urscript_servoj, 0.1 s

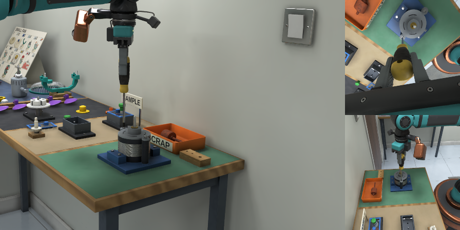R joints 4 2 82 0 95 -128, 680 -51 252, 1 0 -100, -83 -56 -1, 31. Camera -278 -803 442, 83 51 -25, 53 -85 4
servoj([0.0700, 0.0368, 1.4350, -0.0063, 1.6521, -2.2372])
rq_move(183)

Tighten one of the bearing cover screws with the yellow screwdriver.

servoj([0.0677, 0.0382, 1.4368, -0.0112, 1.6528, -1.9836])
rq_move(204)
